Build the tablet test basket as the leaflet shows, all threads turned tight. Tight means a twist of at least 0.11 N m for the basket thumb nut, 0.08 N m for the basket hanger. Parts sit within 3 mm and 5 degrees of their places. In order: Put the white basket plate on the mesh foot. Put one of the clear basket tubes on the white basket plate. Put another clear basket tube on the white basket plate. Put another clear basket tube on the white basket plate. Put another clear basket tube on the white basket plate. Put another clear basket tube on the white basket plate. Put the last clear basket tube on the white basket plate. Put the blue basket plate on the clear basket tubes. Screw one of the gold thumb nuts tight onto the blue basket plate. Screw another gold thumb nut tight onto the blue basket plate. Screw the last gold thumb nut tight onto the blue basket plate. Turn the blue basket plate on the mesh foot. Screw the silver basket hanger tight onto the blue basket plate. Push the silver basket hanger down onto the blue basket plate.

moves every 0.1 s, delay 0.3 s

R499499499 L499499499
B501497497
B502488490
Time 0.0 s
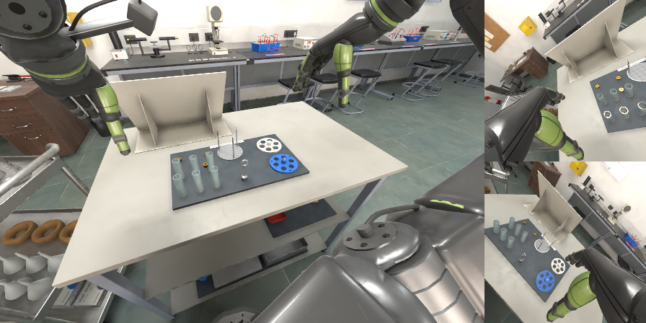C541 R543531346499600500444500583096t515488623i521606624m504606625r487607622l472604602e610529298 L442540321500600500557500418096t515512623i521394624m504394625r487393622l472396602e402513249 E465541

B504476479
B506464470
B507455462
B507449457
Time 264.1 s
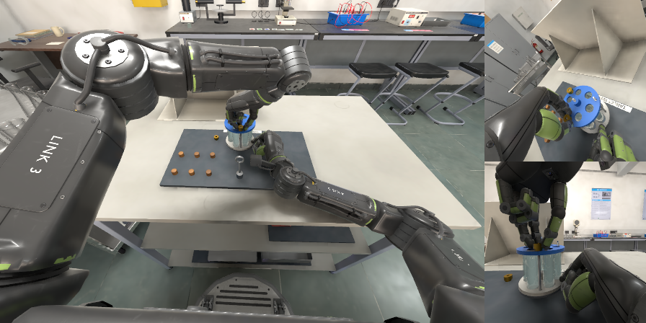C548 R511599365450558564534445576000t521544581i517550625m506543574r490541566l478539560e598596286 L500576359492600505586509450009t516464624i523440625m507438625r490460561l479460555e458524314 E502548

L499502502500524500500t501481493i499509497m499512495l500499498e476484496
L498501502499535500500t501480492i498509497
L498501502499539500500t499479491m500512495r499499499l500499499
L499501502500531500500t498478491i498509497l500499499
Ri499502500 L500501503500516500500t497478491r500499499
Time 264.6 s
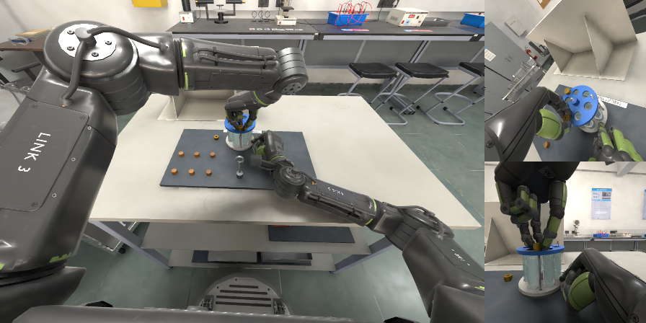C548 R511599365450558564534445576000t521544581i517550625m506543574r490541566l478539560e598596286 L500576359493600506576509436007t517463624i524442624m506439625r490459558l479459552e453520313 E502548

Ri499502500 Lt496478491r500499499
Ri499502500 Lr500498499
Ri499502500
Ri499502500 L500501503500510500500
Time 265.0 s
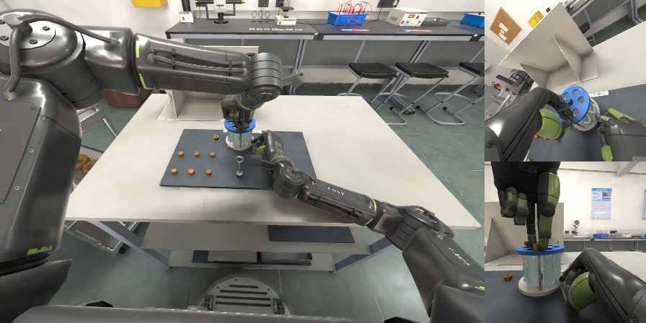C548 R511599365450558564534445576000t521544581i517550625m506543574r490541566l478539560e598596286 L500576359496600508543509410006t519462624i523442625m506440625r490458557l478458551e440519312 E502548

Ri499502500 L499501503500529500500t495478491
Ri499502500 L500501503500532500500
Ri499502500 L500501503500518500500
Ri499502500 Lt494478490i499508497
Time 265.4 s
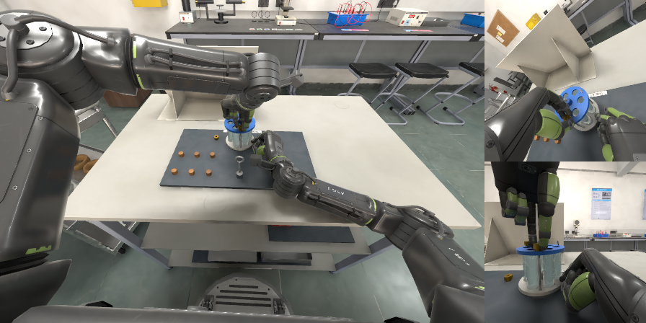C548 R511599365450558564534445576000t521544581i517550625m506543574r490541566l478539560e597596286 L500576359497600508538509408006t519462624i523442625m506440625r490457556l478458551e438519312 E502548

Ri499502500
hold
L500501503500510500500
L500501503500529500500
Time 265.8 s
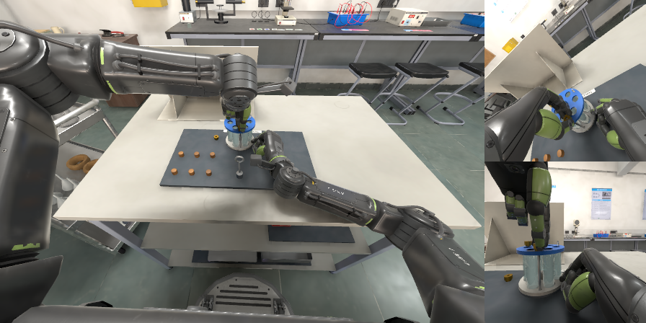C548 R511599365450558564534445576000t521544581i517550625m506543574r490541566l478539560e598596286 L499576359499600509510509401006t518463624i524443625m506440625r490457556l478458551e429521311 E502548

L500501504500532500500t494479491i498506498m499513494
L500501504500518500500
Ri499502500
hold
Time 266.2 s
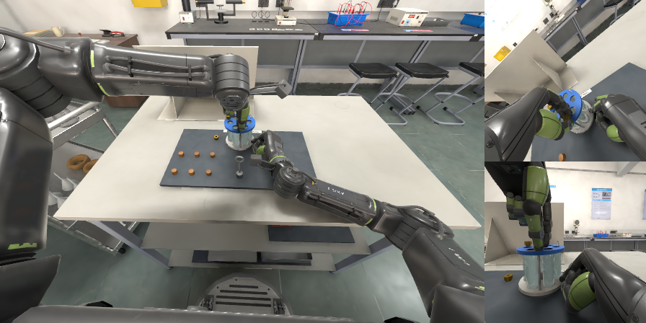C548 R511599365450558564534445576000t521544581i517550625m506543574r490541566l478539560e597596286 L499576359501600509491509401006t517462624i524443624m506439625r490457556l478458551e423522311 E502548

hold
L501501503500520500500e486505496
Ri499503500 L500501504500536500500
L500501504500527499500
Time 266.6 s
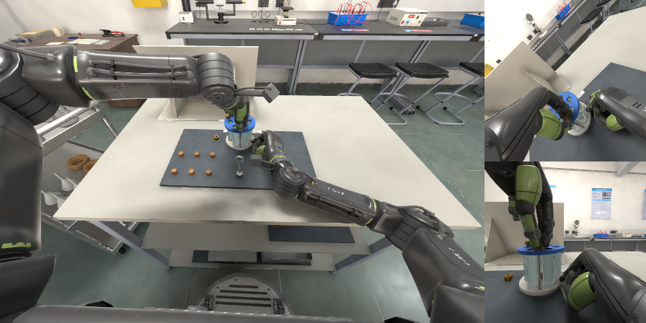C548 R511599365450558564534445576000t521544581i517550625m506543574r490541566l478539560e598596286 L499576359502600509476509403006t517462624i523443624m505439625r490457556l478458551e419524310 E502548

hold
Ri499502500 L502500503500502500500
Lt494479490m501514493
Lt495484493i499504498m501511495
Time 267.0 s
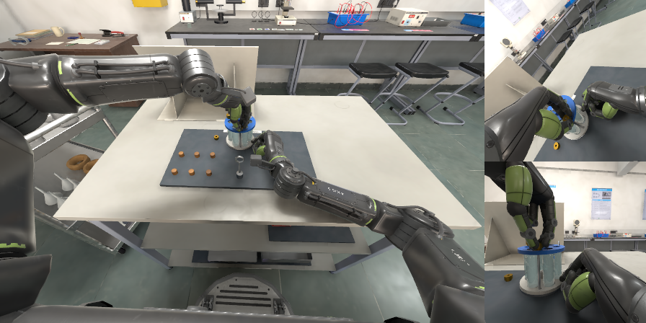C548 R511599365450558564534445576000t521544581i517551625m506543574r490541566l478539560e598596286 L499576359505600508445509417006t516462624i523444624m505439625r490457556l478458551e412528308 E502548

Lt498494498i500501499m500504498
L502501502t501501500i500499500m499499500
Lt501503500i500497500m499497500
Lt500504500i500495501m499496500
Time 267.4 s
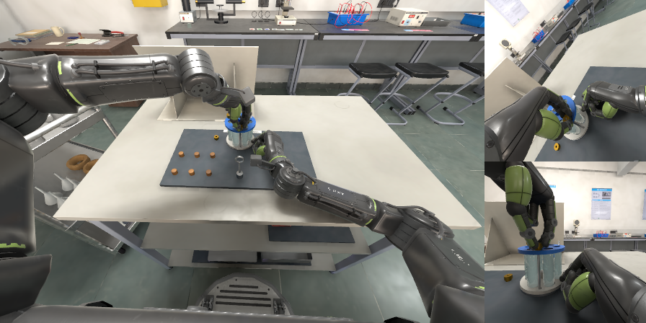C548 R511599365450558564534445576000t521544581i517551625m506543574r490541566l478539560e598596286 L499576359505600508444509417006t516463624i523444624m506439626r490457556l478458551e412528308 E502548

hold
Ri499501500 Lt500503500i500498500m500499500r500501501l500500501
Lt499503500i500498500m501501500r500502504l501502503
Li500498500r500501503l501503504
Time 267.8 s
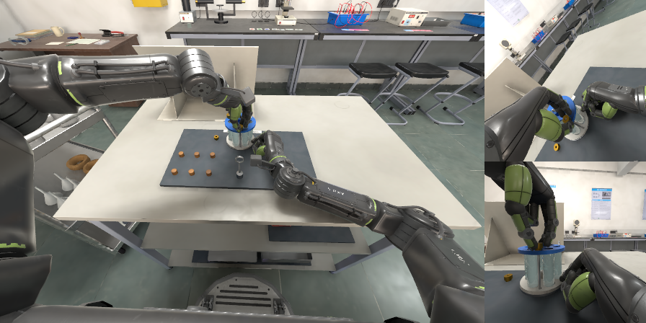C548 R511599365450558564534445576000t521544581i517551625m506543574r490541566l478539560e598596286 L499576359505600508444510418014t516466624i523440625m504435626r490457556l478458551e412528308 E502548

Lt499502501m501501500r500502506l500501503
L501501503499497500500i500498501m501500500r500501504l500501502
L501500502499481500500t500501500r500500504l500500502e510501505
L502498502499463501500r500500502
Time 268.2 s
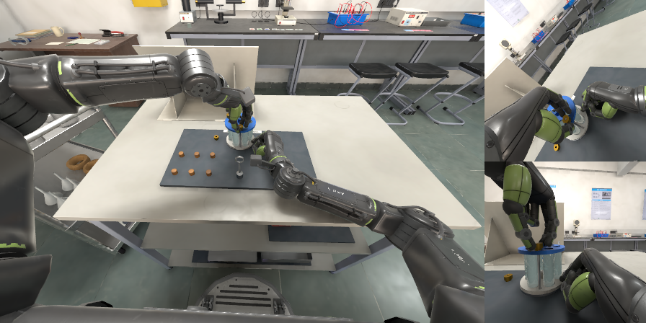C548 R511599365450558564534445576000t521544581i517551625m506543574r490541566l478539560e598596286 L499576359505600508444510418018t515470624i523437625m505435626r490458559l479460554e412528308 E502548

L504498502500452501500r500500502l500500502
L503499503500446501500e551481510
L502501503500444501500m500501499r500500502l500500502
L503500503500444501500t500498500i500503499m500504499l501500502e562488505
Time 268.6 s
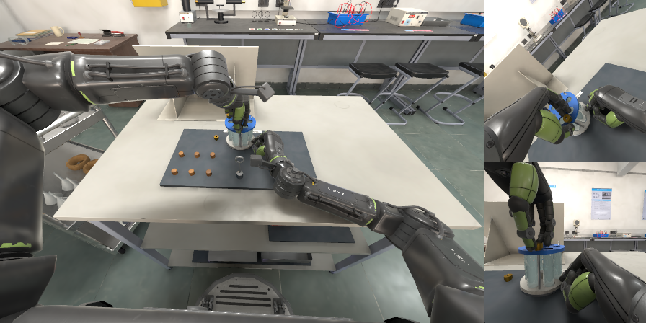C548 R511599364450558564534445576000t521544581i517551625m506543574r490541566l478539560e598596286 L499575359502600508477508403020t515471624i523435626m506434626r490459564l478460556e417528310 E502548

L502503503500444501500t500496501i500506500m500506500
L502504504500445501500t500496500m500505500e559504501
L502505503499461501500t500495500i500499500m500505500e542508501
Ri500501500 L502503501499483501500t500495500m500499500
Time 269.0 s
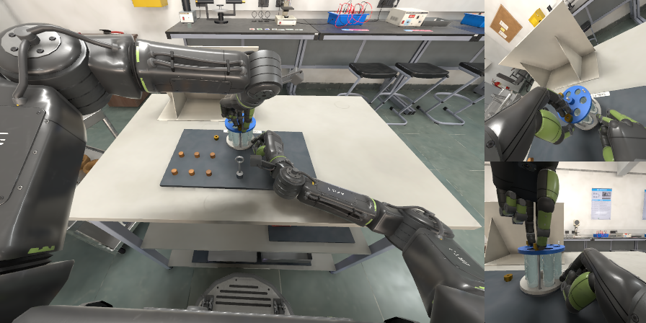C548 R511599365450558564534445576000t521544581i517551625m506543574r490541566l478539560e598596286 L499575359496600507555508417018t515470624i523437625m506436625r490459566l479461559e440522313 E502548

Lt500495500
L502501502500500501500t500494498i499508498m500504498r500500499
Lt501486494i499513497m500510496r500500497l500500498
L501501503t502480491i498516495m500513494
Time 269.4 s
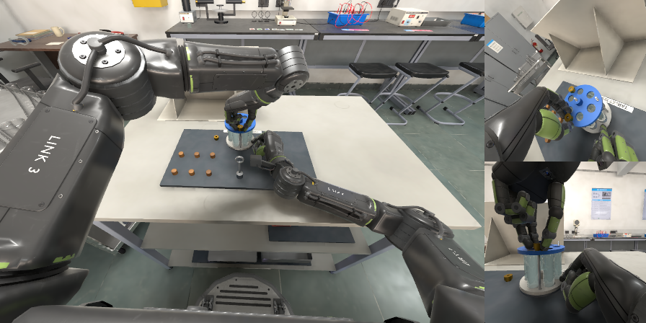C548 R511599365450558564534445576000t521544581i517551625m506543574r490541566l478539560e597596286 L499576359493600504586508450012t515465625i524437626m506439626r490459566l479461559e456524314 E502548

Ri499500499 L501500504500512500500t502485494i498512497m500508497r500500497l501500497e490489497
L500500505500528499500t502483493i498512496r500500497e474482495
L500501504499538499500t503480492i498513496m499508497r500500497l501499498
L500501503499540500500t502480492r500500497l500500498
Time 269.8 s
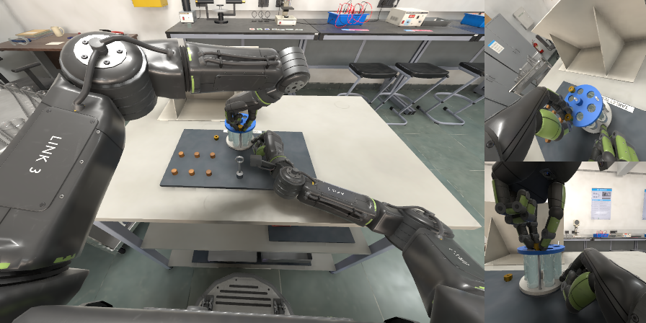C548 R511599364450558564534445576000t521544581i517551625m506543574r490541566l478539560e598596286 L499576359492600505585509448008t515464624i524439626m507442624r490459563l479461557e457524314 E502548

L502500503500528500500t500483494i497511496m500506497r500500497l500500498
L502500503500512500500t498485494i497510496m500503498l500500498
L502500502500503500500t497484494r500499497l500499498
Lt496482493i498513495m500504498l500499498
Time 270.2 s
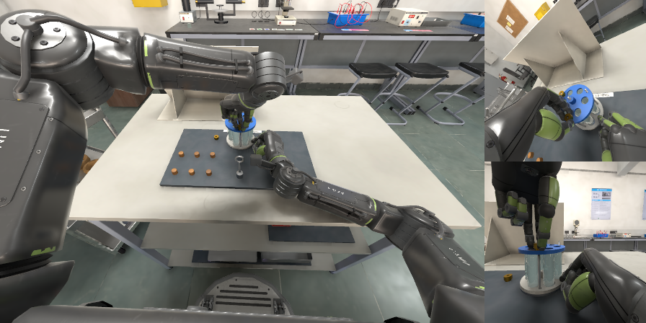C548 R511599365450558564534445576000t521544581i517551625m506543574r490541566l478539560e598596286 L499576360496600508548509413006t519464624i525440626m506444624r490460560l479460555e443519312 E502548

Lt497480491i498515494m500506497
Lt496479491i497516494r499499499l500499499
L502500503500508500500l500499499
L502500503500520500500r499499499
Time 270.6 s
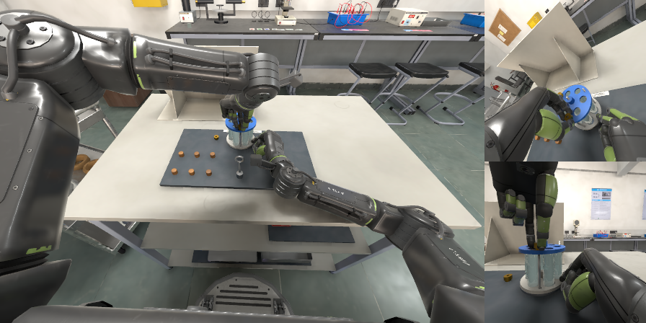C548 R511599365450558564534445576000t521544581i517551625m506543574r490541566l478539560e598596286 L499576359496600508543509410006t519463623i524439626m506444624r490459557l479459552e440519312 E502548

L501500502499519500500
hold
L502500503500502500500
L502500503t495479491r500499500
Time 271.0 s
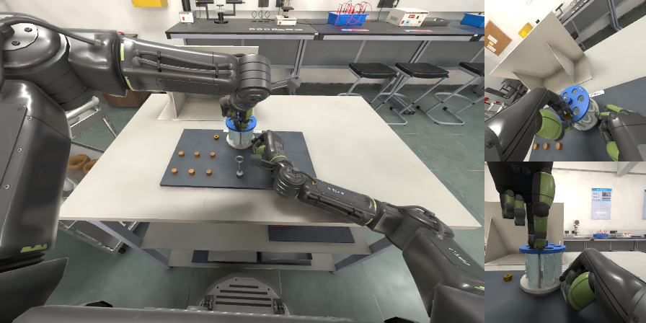C548 R511599365450558564534445576000t521544581i517551625m506543574r490541566l478539560e598596286 L499576360498600509527509404006t519463623i524439626m506444624r490458556l478458551e436519312 E502548

hold
Lt496482493i498514495m500505498
Lt497491497i499507498m500502499
Lt500501500i500499500m500499500r500501500
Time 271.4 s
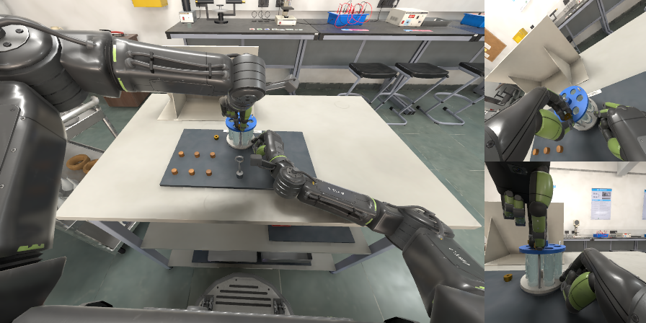C548 R511599365450558564534445576000t521544581i517551625m506543574r490541566l478539560e598596286 L499576360498600509524509403006t519463623i524439626m506444624r490457556l478458551e433520312 E502548

Lt500502500i499497500m500497500
Lt500504500i499496500m500495500
Lt498506500i500495499m500493500r500501502l500501501
Lt497506501i500498500m501493501r500501506l501502505
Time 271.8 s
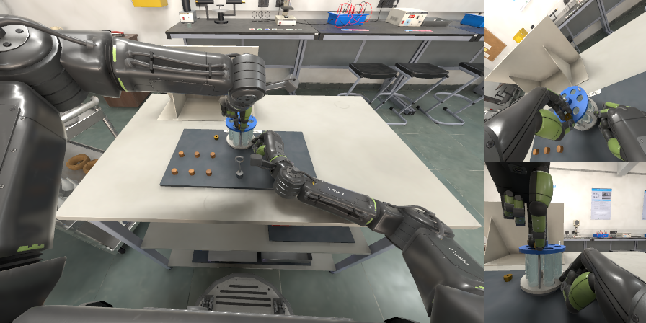C548 R511599365450558564534445576000t521544581i517551625m506543574r490541566l478539560e598596286 L499576360498600509524509403009t519464624i524438626m505443624r490458556l478458551e433520312 E502548

Lm501493501r500501506l500501504
Lt498502500i500501500m501498501r500501503l500501503
Lr500500502l500500502
Lt499500500r500500502
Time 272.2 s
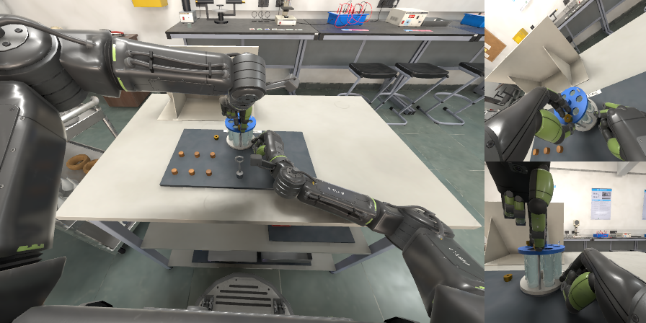C548 R511599365450558564534445576000t521544581i517551625m506543574r490541566l478539560e598596286 L499575360498600509523509403021t517471624i524433626m506435625r490459560l478460554e433520312 E502548

Lr500500502l501500502
Lr500500502
Lr500500502l500500502
Lr500500502
Lt500497500i500502500m500503500l500501502
Lt500495500i500505500m500505500
Lt500495500m500505500
Lt500495500i500505500m500505500
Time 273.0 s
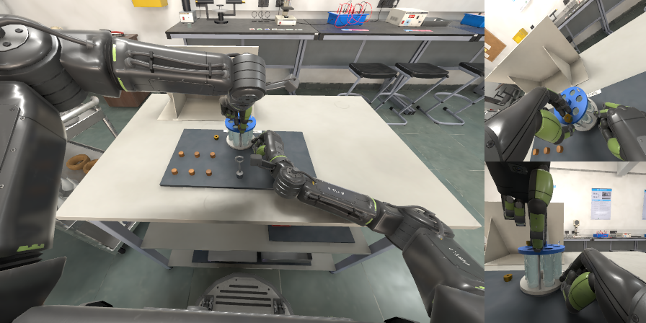C548 R511599365450558564534445576000t521544581i517551625m506543574r490541566l478539560e598596286 L499576360498600509523509403022t515472624i524434625m506434625r490460565l478460559e433520312 E502548

Lt500495500i500505500m500501500
Lt500499499i500502499m500502499
Lt501487495i499506497m499507496r500500498l501499498
Lt502476490i498512495m499513494r500500497
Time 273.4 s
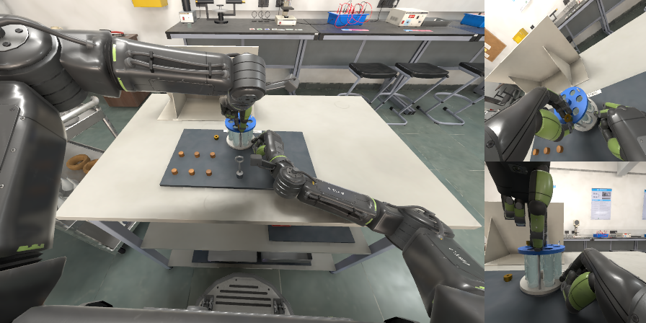C548 R511599365450558564534445576000t521544581i517551625m506543574r490541566l478539560e598596286 L499575360498600509524509403013t515467625i524439626m506439626r490460566l478461560e433520312 E502548

Lt503471487i497515494m499515493l501500497
Ri500501500 Lr500500497l501500497
Lr500500497
Li497515494r500500497l500500498
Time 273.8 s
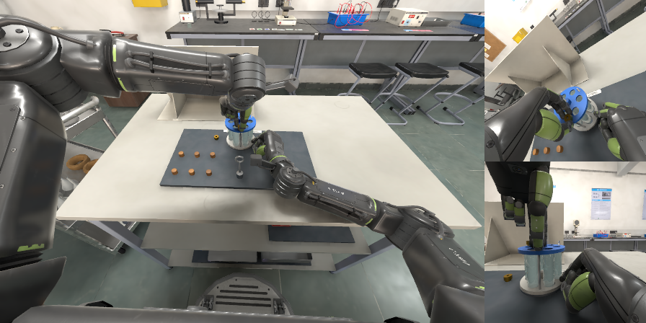C548 R511599365450558564534445576000t521544581i517551625m506543574r490541566l478539560e598596286 L499576360498600509524509403008t516464624i524440625m506441625r490460564l479460558e433520312 E502548

Lt501473488r500500497l500500498
hold
Lr500499497l500499498
Ri499501500
L502500503
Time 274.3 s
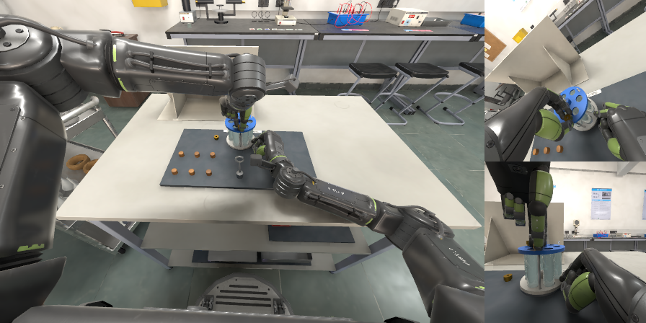C548 R511599365450558564534445576000t521544581i517551625m506543574r490541566l478539560e598596286 L499576360498600509524509403007t517463624i524440625m505441625r490460559l479460554e433520312 E502548

Lr500499499l500499498
hold
L501500503
Lt500474488r499499499
L502500503500503500500
L502500504500512500500
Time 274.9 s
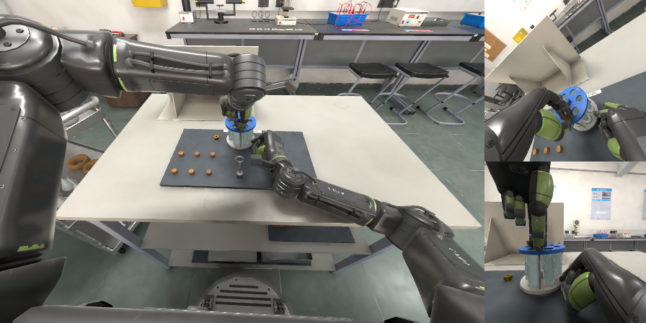C548 R511599365450558564534445576000t521544581i517551625m506543574r490541566l478539560e598596286 L499576360498600509524509403007t516463624i524440625m505441625r490458557l478459551e433520312 E502548

L501500504499521500500
L501500503499525500500
L502500503500526500500
L502501503500526500500t502477490m500508496r500499499
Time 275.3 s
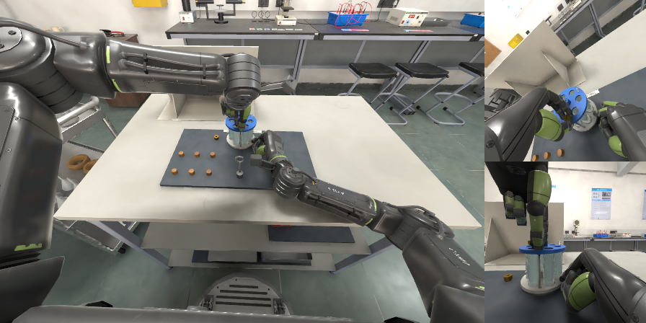C548 R511599365450558564534445576000t521544581i517551625m506543574r490541566l478539560e598596286 L499575360499600509512509401008t516464624i524440625m505441625r490458556l478459551e431520312 E502548

L501501502500522500500t504474488i497518493m500504498
L501501502500513500500i497519492m500503499
Ri499500499 Le496499498
Li496520492m501502500
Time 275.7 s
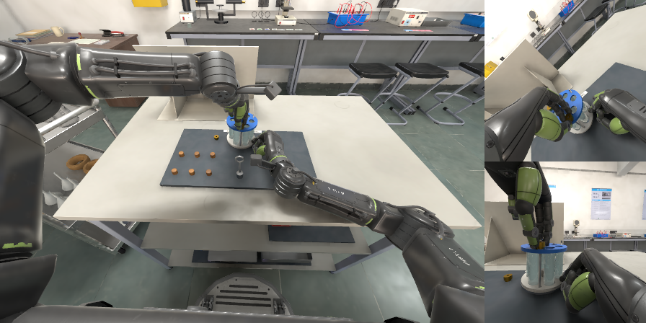C548 R512599365450558564534445576000t521544581i517551625m506543574r490541566l478539560e598596286 L499575360502600509476509403004t514463623i524438625m505448622r490457556l478459551e420524310 E502548

hold
L503502503499500500500t502483493i496513495m500501499
Lt500496499i499503499m499500500
L502502502t500501500i500499500m500498500
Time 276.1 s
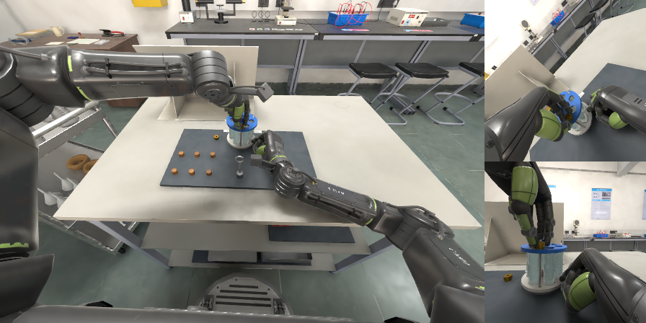C548 R512599365450558564534445576000t521544581i517551625m506543574r490541566l478539560e598596286 L499575360503600510469510406003t514462623i526438626m506448622r490457556l478459551e417525309 E502548

Lt500503500i501497500m500496501
Lt500506500i500495500m500491501r500501501l500500501
Lt500508501m500487503r500502504l500501503
Lt501506501i499499500m501485504l501503504
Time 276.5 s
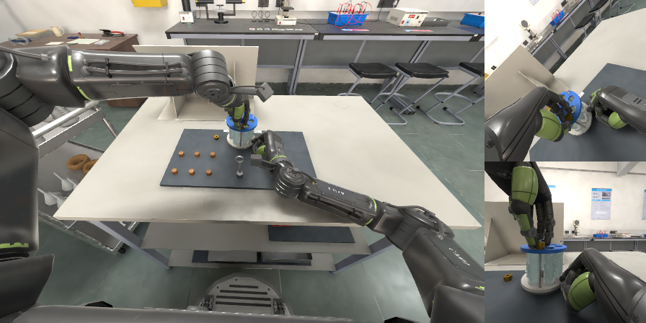C548 R512599365450558564534445576000t521544581i517551625m506543574r490541566l478539560e598596286 L499575360503600509468510406006t514464623i525436626m505448622r490457556l478459551e417525309 E502548

Li499501500m501490503r500501507l501502505
Lm501498501r500501505
Lr500501504
Lr500500502l500500502
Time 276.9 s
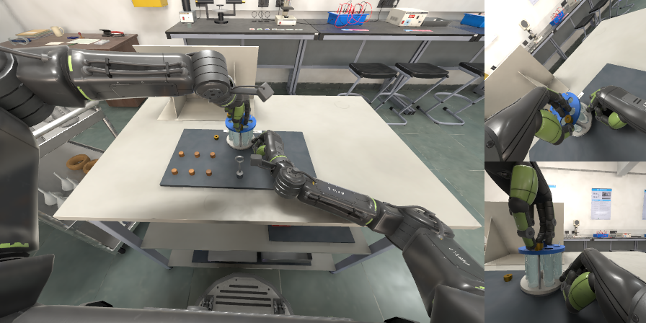C548 R511599365450558564534445576000t521544581i517551625m506543574r490541566l478539560e598596286 L499575360503600509468510406022t515471624i525433626m506434625r490459560l478461554e417525309 E502548

Lm500501500r500500502
Ri500500499 Ll500500502
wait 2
L495488507499497500500t500502500i499499499m500498500l501500501
L487478513499494500500
